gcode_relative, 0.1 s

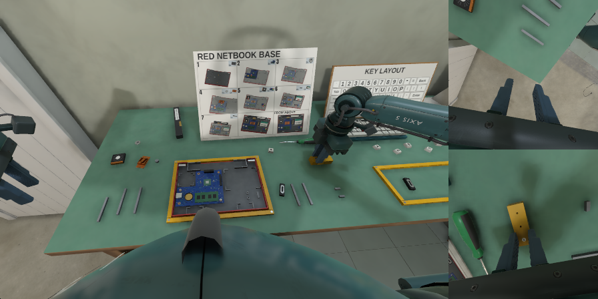R 453 -348 850, 1 0 -100, -100 0 -1, 17. L 324 385 972, 0 1 -100, -95 -32 0, 34. Base. Head -5 48. Camera 108 -7 1298, 67 -6 -74, -9 -100 0

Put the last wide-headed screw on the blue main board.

T1 G91 G1 X0.0 Y0.0 Z0.0 A0.0 B0.0 C0.0 S14.2
